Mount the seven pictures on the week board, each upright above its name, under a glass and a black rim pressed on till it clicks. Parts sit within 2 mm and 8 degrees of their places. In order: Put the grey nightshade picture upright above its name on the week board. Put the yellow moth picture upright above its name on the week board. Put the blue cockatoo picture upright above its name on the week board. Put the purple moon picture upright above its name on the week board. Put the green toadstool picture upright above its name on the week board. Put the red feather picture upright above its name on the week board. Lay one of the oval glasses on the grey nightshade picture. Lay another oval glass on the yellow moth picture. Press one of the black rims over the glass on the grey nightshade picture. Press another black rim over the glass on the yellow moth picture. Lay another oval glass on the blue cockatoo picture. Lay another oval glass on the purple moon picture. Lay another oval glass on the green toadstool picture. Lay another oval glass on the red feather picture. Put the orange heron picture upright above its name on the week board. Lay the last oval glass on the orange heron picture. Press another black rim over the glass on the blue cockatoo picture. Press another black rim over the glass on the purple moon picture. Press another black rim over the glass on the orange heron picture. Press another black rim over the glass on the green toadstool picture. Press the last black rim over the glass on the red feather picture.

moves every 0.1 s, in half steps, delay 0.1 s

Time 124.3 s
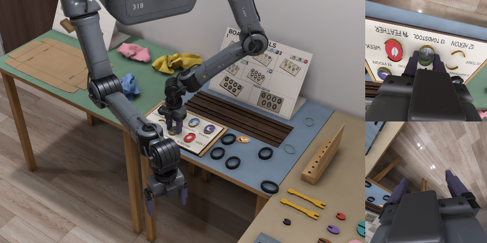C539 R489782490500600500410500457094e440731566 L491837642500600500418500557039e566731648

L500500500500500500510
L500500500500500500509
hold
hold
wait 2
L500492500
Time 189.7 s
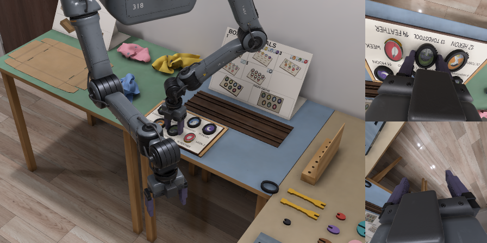C539 R489782490500600500410500457094e440730566 L491837642500600500417500556053e565731654

L500514500
L500516500
hold
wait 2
L500506500
L500500500
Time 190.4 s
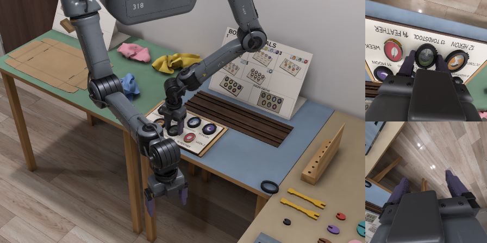C539 R489783490500600500410500457094e440730566 L491838642500600500417500555053e564731654

hold
hold
L500500500500500500510
L500500500500500500509
hold
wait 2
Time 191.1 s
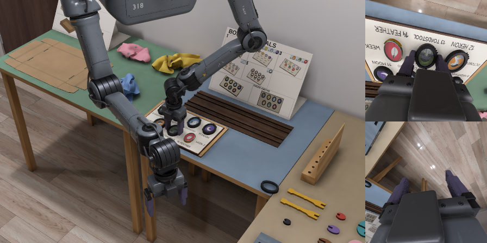C539 R489782490500600500410500457094e440731566 L491838642500600500417500555059e565731655

hold
L500496500
L500484500
L504474495500498500500
L524472479500488500500
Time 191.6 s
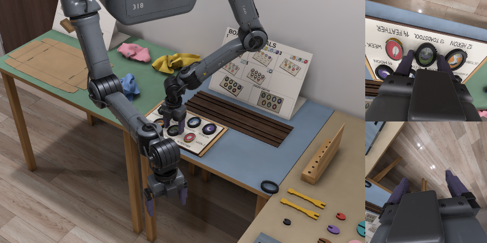C539 R489782490500600500410500457094e440731566 L491835642500600500417500555062e565731655

L546476462500476500500e537482516
L567482443500466500500
L582486428500458500500
L590490425500454500500
L593494423499454498500e515484526
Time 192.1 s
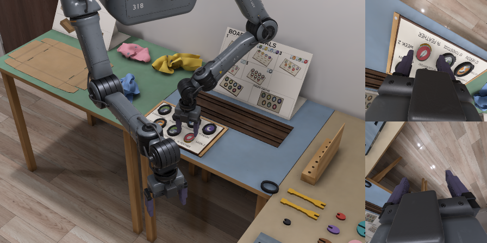C539 R489782490500600500410500457094e440731566 L508829628500600500404500529062e574726661

L590496423499454498500e509490513
L591496420500454500500e502498506
L590498423500454500500e497502499
L590498423500454500500e493506490
L590500423500454500500e491510480
